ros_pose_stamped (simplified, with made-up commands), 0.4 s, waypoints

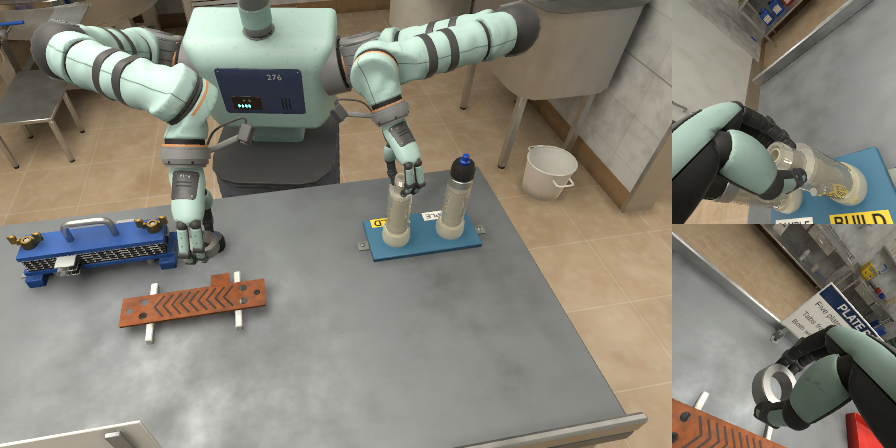R 616 2 202, 0 0 -100, 100 0 0, 37, tips 13 14 104, 18 64 105, 4 64 105. L 423 296 152, 0 1 -100, -79 -61 -1, 18, tips 12 -25 104, 18 -55 105, 3 -55 105. Base. Camera 1053 225 711, -69 -5 -72, -6 100 -1
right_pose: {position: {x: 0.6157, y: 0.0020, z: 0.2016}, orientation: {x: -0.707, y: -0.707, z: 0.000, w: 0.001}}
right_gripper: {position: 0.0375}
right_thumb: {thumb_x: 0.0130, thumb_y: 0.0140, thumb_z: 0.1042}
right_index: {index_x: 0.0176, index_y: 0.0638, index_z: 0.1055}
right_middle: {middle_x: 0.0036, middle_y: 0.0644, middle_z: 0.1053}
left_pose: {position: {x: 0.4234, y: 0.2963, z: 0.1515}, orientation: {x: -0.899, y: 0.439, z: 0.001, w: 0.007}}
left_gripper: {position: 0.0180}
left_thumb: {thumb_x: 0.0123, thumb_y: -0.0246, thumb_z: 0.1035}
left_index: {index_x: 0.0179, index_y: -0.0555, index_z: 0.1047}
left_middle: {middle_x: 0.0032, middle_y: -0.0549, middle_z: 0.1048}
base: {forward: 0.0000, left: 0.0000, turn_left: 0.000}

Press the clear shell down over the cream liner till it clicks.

right_pose: {position: {x: 0.6185, y: 0.0045, z: 0.2014}, orientation: {x: -0.707, y: -0.707, z: 0.001, w: 0.000}}
right_gripper: {position: 0.0228}
right_thumb: {thumb_x: 0.0139, thumb_y: 0.0331, thumb_z: 0.1001}
right_index: {index_x: 0.0176, index_y: 0.0526, index_z: 0.1034}
right_middle: {middle_x: 0.0032, middle_y: 0.0564, middle_z: 0.1034}
left_pose: {position: {x: 0.4251, y: 0.2980, z: 0.1580}, orientation: {x: -0.900, y: 0.435, z: -0.002, w: 0.008}}
left_gripper: {position: 0.0034}
left_thumb: {thumb_x: 0.0144, thumb_y: -0.0426, thumb_z: 0.0977}
left_index: {index_x: 0.0172, index_y: -0.0438, index_z: 0.1018}
left_middle: {middle_x: 0.0039, middle_y: -0.0484, middle_z: 0.1030}
base: {forward: -0.0002, left: 0.0001, turn_left: 0.000}
